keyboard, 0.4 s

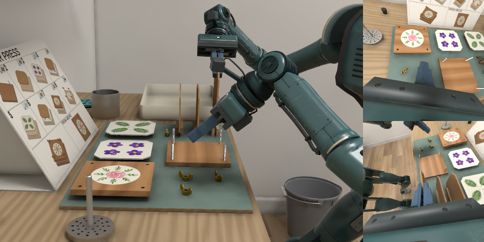R 103 207 1220, -2 67 -74, -100 -2 0, 3. L 34 277 871, -71 67 19, 26 0 97, 0. Base. Camera 392, 1 27 96, 100 -2 0

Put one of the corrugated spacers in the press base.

R> d1 r70 s54 j19 x2
